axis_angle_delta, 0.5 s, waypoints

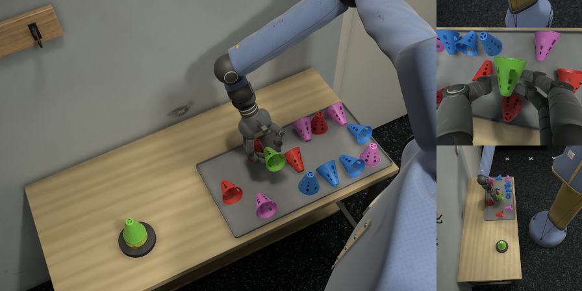R 602 -389 125, -41 3 -91, 44 88 -17, 38, tips 0 -33 176, 15 33 178, -15 22 178. Base. Camera 55 487 1570, 39 -45 -80, -82 -57 -8

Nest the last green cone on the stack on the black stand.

position: 6.1 12.6 4.5; rotation: 0.06 -0.90 0.42 30.3; gripper: 2.4; thumb: 0.0 0.8 -0.2; index: 0.0 -0.6 -0.1; middle: 0.0 -0.7 -0.2
